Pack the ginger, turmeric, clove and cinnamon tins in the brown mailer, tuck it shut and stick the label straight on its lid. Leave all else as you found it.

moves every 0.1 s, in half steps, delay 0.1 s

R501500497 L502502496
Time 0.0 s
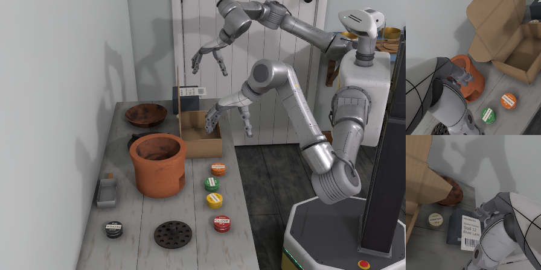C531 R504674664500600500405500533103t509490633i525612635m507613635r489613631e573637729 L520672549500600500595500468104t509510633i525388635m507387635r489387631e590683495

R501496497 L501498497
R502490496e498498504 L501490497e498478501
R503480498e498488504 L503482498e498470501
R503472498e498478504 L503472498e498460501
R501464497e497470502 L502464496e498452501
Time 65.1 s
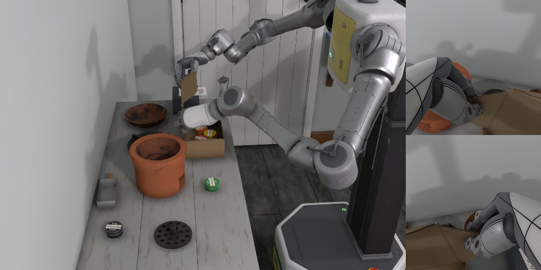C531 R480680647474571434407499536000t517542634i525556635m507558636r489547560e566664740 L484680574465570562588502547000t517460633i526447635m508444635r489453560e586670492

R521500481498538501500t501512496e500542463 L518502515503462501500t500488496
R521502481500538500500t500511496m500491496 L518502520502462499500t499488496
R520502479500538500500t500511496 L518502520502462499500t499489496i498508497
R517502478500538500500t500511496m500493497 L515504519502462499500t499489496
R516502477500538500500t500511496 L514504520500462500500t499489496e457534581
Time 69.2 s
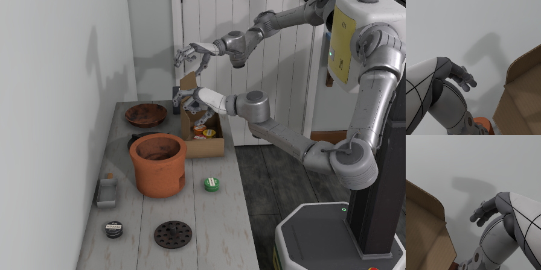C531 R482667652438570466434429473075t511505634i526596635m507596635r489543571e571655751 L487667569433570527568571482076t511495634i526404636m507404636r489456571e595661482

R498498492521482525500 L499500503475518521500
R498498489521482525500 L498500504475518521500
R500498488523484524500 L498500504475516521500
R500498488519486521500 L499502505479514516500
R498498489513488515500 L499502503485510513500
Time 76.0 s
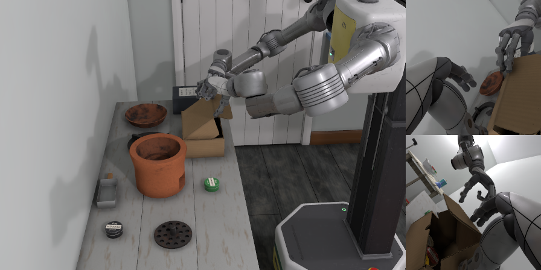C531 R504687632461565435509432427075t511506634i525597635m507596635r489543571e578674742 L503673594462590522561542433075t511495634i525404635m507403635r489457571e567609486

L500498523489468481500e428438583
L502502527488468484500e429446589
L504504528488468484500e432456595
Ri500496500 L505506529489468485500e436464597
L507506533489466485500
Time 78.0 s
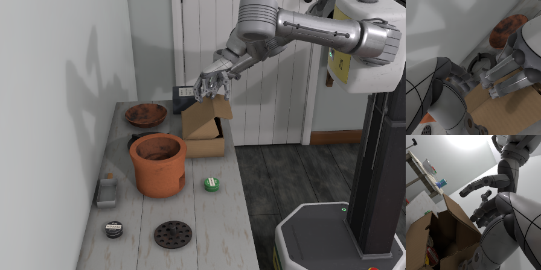C531 R504687633461565435509432427077t511504634i525597636m507598635r489543571e578674742 L507677614504598481600497506073t511494634i525405635m507404635r489457571e537586541

Ri500508500 L509526492500498504500t501494500i500506500m500505500
R502498499i500507499 L510528494t501495500i500505500m500505500
R502486508i501504499 L510528494500498504500m500505500
R499474519502500499500i501502500 L509524492t500495500m500502500r500500499
R492476523504504495500i501499500 L508516493t500493500i500503500m500502499r500500497
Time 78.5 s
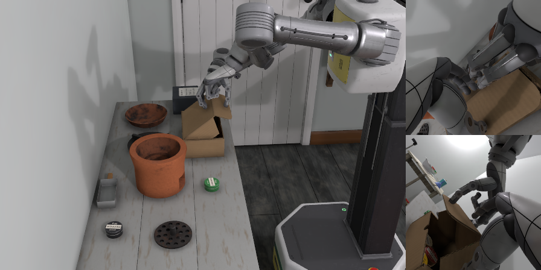C531 R504685635461566435509433427094t510496634i526608635m507606635r489543571e578672744 L509684613501598481600500507057t513486634i525412635m507412635r489457571e535592542

R482488517508508491500 Lt500493500i500504500m500503499
R471506503515512482500i500498500 Lt500494500i500505500r500500497
R461520493521516476500 Lt500496500m500502500r500500497
R458524487523518475500 Lt500498500i500503500r500500497
R459522485523518475500 Lt499501500m500499501r500499497
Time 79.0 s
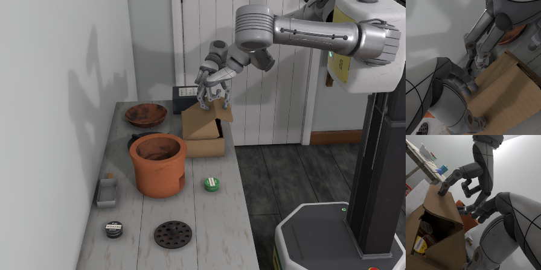C531 R496687637466578448492442419093t510496634i526606635m507606635r489543571e570659747 L510685612501598481600500508049t514480634i526414635m507415634r489456567e535592542

R459522482523520475500 Lt499502500i500501500r500499499
R461522481525520476500 Lt499503500m500498500r500499501
R463524480525518476500 Lr500500502
R464524477524518474500 Lt499502500i499500500m500499500r500500502
R466526478524518474500 Lr500501502
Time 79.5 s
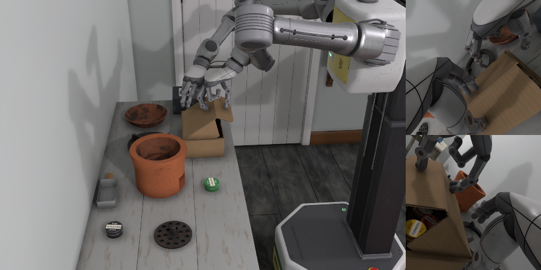C531 R485694634478593471466465413093t510496634i526606635m507606635r489543571e548631739 L510685612501598481600500508052t513482634i526414635m507413635r489456566e535592542

R469528479525518476500 Lt500502500r500501502
R476532482524516477500
R485534486521514481500 Li501500500r500500502
R497538490513508490500 L502502499
R507538496505502497500 Lm500499500
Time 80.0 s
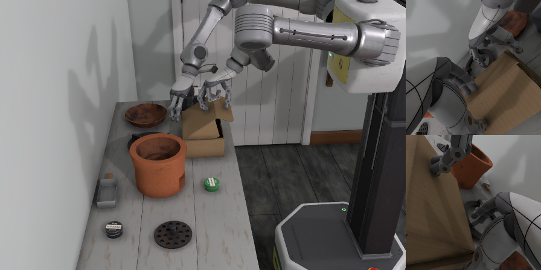C531 R478703631495600491449490415093t510496634i526606635m507606635r489543571e533610717 L510685612501598481600500507055t513484634i525414635m507413635r489457569e535592542

R516530500
R520512498
hold
R509500495
hold
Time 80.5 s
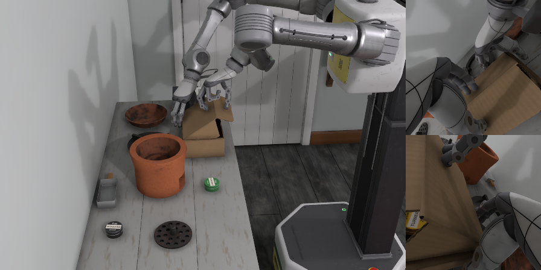C531 R481708631496600492448491415093t510496634i525606635m507606635r489543571e532611715 L510685612501598481600500507056t513484634i526414635m507412635r489456570e535592542

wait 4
R505502497
hold
Lm500501500
Ri501499501
hold
Ri501498501 L502504496500500504500
L501506497499500510500e493504532
Ri501497500 L498510497498500517500
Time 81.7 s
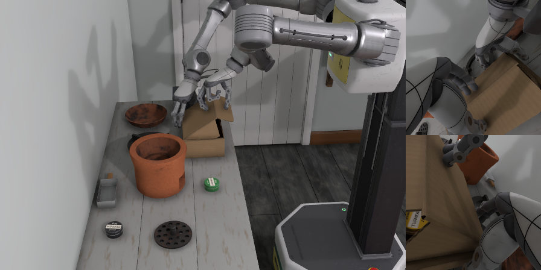C531 R481708631496600492448491415094t510496634i525607636m507606635r489543571e532611715 L510685612499598481600502508055t513485634i526414635m507413635r489456570e535592543

L496516498498500524500
Ri501497500 L494520497499500526500i500499500r500500502
L488522495499500522500t500499500
R504500495 L481522495t500499500r500500501
L476520495501500502500
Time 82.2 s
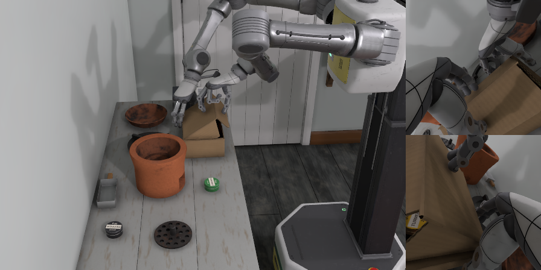C531 R481708631496600492448491415093t510496634i526605635m507606635r489543571e532611715 L507688612482596480598519507057t513486634i526413635m507413635r489456571e534597546

L476516495501500495500e497506515
L476514495501500490500t501496500e498500517
L481510495499500491500t501494500
Ri501499501 Lt501493500
Lt501491500
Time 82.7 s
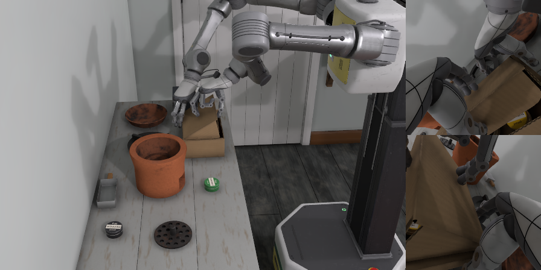C531 R481708631496600492448491415093t510496634i525605635m507606635r489543571e532611715 L502692612487597480599514507061t512490634i526413635m507413635r489456571e533598546

hold
Lt502490500
Lt502490500
Lt502489500
hold
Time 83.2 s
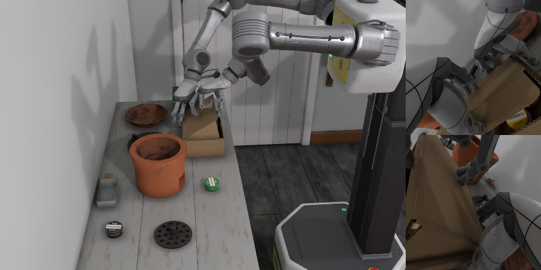C531 R481708631496600492448491415093t510496634i525606636m507606635r489543571e532611715 L501692612488597480599514507059t512488634i526413635m507413635r489456571e534598546

Ri501497500 Lt502490500
Lt502490500
hold
Ri502498500
hold
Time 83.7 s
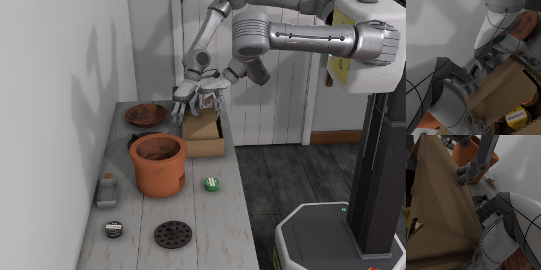C531 R481708631496600492448491415093t510496634i525605635m507606635r489543571e532611715 L501692612488597480599514507055t513484634i526413635m507413635r489456571e534598546

Lt501494499i500501500
hold
Ri502499501 L501504497501500502500t501495499
L503508498500500507500
L508514498499500514500t501496499i499501500
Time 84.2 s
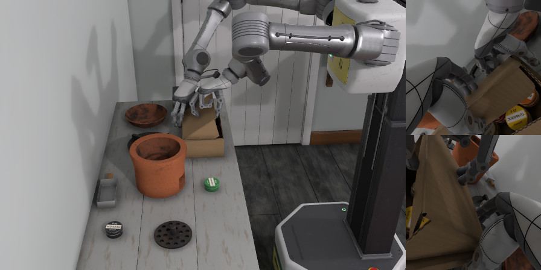C531 R481708631496600492448491415093t510496634i526606635m507606635r489543571e532611715 L501692612487597480599515507054t513483634i526413635m507413635r489456571e533598546

Ri501498500 L510520497499500519500t501497499
L512524497499500522500
L511524496498500520500t500498500i500502500
L508518498499500514500
L505512497i500503500
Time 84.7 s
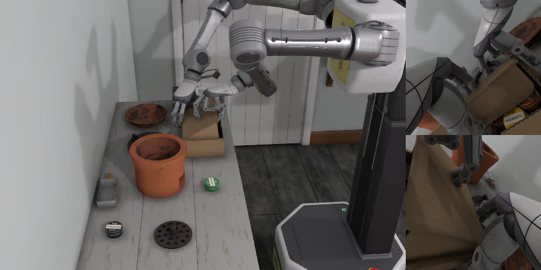C531 R481708631496600492448491415093t510496634i526605635m507606635r489543571e532611715 L503696612470593479595532507055t513484633i525412635m507413635r489456571e532605550

Lt500497500
hold
Li501503500
Ri501499501 L502504496503502498500t500501501i501500501m500497500
L505502493515504494500t499505501i501496501m500493500e502494487
L507502492522506490500t498509500i501491500m500490500e504496463
